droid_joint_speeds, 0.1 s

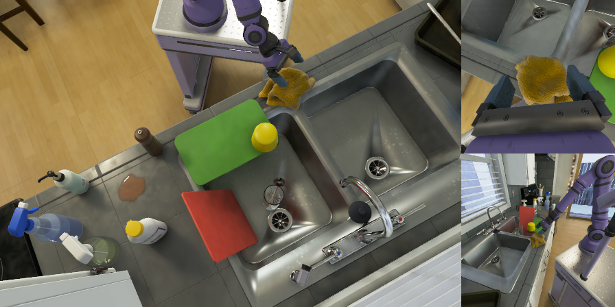R joints -34 10 10 139 125 20 35, 553 312 328, 27 67 -69, 93 -37 1, 94. Camera 1155 278 1399, -26 -10 -96, -18 98 -5

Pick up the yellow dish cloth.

[0.00, 0.00, 0.00, 0.00, 0.00, 0.00, 0.00, 0.00]
